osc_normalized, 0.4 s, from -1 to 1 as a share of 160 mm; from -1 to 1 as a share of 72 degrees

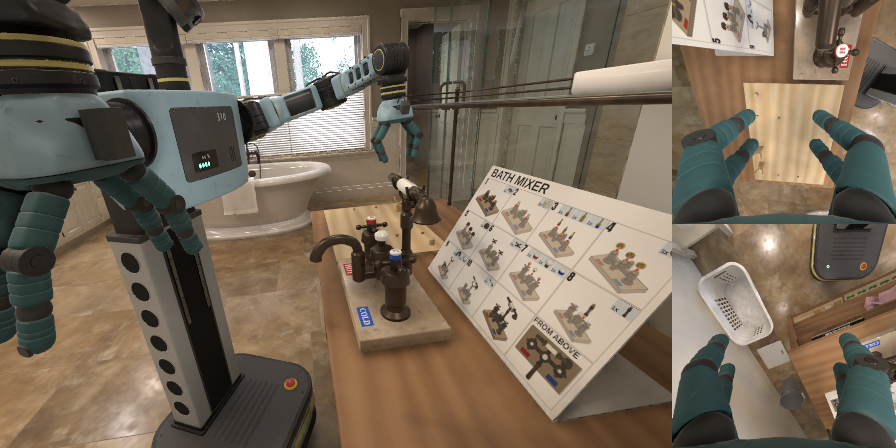R 344 -429 304, 0 0 -100, 0 100 0, 112, tips 19 -66 131, 19 66 131, -19 66 131, -19 -66 131. L 500 221 295, 7 2 -100, -91 -40 -7, 59, tips 19 37 131, 19 -38 131, -19 -37 131, -19 38 131. Base. Camera 586 -578 416, -30 89 -36, 95 29 -7

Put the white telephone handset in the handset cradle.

done
